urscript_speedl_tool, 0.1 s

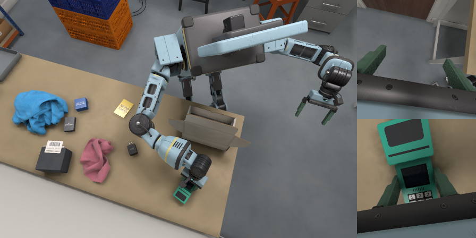R 62 1071 126, -18 95 -24, -81 -1 59, 60. L 619 897 401, -19 83 -53, -94 0 34, 110. Base. Camera 1848, 1 92 40, 100 -1 0

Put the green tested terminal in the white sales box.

speedl(in_tool([0.001, 0.004, 0.005, 0.00, 0.00, 0.00]), a=5) # right
rq_move(140) # right
speedl(in_tool([0.000, 0.000, 0.000, 0.00, 0.00, 0.00]), a=5) # left
rq_move(0) # left
set_base([0.000, 0.000, 0.00])
